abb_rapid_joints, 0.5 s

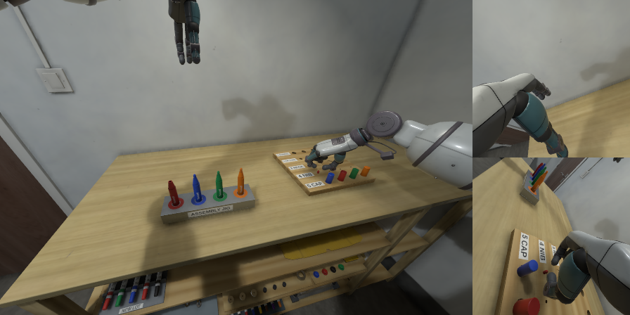R joints -9 77 52 108 104 -60 -52, 610 -577 884, 26 -10 -96, 62 78 8, 9, tips 24 37 133, 26 79 135, 9 54 93. L joints 148 6 -71 69 70 -100 58, 818 -144 1276, 0 0 -100, -100 0 0, 119, tips 22 14 152, 30 -130 154, 6 -130 154. Torso joints 289. Base. Camera 257 -37 1262, 78 -35 -52, -41 -91 0
T_ROB_R: MoveAbsJ [-8.5,77.4,51.9,108.1,103.9,-59.6,-52.3], vmax, fine, tool0;
T_ROB_R: g_MoveTo 8.9;
T_ROB_R: Set_thumb [24.2,37.3,133.1];
T_ROB_R: Set_index [26.1,79.0,134.8];
T_ROB_R: Set_middle [8.7,54.2,92.9];
T_ROB_L: MoveAbsJ [147.9,6.3,-70.7,68.8,69.6,-100.4,58.1], vmax, fine, tool0;
T_ROB_L: g_MoveTo 119.0;
T_ROB_L: Set_thumb [21.5,13.5,151.9];
T_ROB_L: Set_index [29.9,-129.6,153.6];
T_ROB_L: Set_middle [5.8,-130.2,154.5];
Set_torso [289.5];
Set_base [0.0,0.0,0.0];

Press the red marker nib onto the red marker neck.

T_ROB_R: MoveAbsJ [-8.9,76.8,50.2,108.5,103.4,-57.9,-52.9], vmax, fine, tool0;
T_ROB_R: g_MoveTo 0.5;
T_ROB_R: Set_thumb [24.2,42.4,133.2];
T_ROB_R: Set_index [27.1,71.1,135.9];
T_ROB_R: Set_middle [8.7,54.0,92.5];
Set_base [0.1,0.0,0.0];
